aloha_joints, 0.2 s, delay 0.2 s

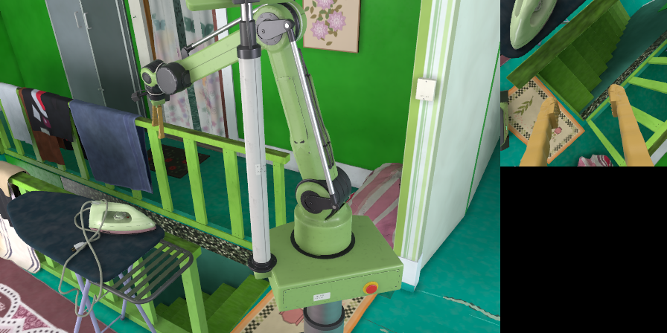R joints -44 16 116 -8 73 -62, 597 469 1181, 29 11 -95, 91 27 31, 62. Torso joints 317. Camera -1053 367 1908, 86 -13 -50, -19 -98 -7
[-0.769, 0.283, 2.018, -0.141, 1.277, -1.074, 0.65, 0.317]

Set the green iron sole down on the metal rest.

[-0.839, 0.386, 2.136, -0.049, 1.272, -0.738, 0.65, 0.317]
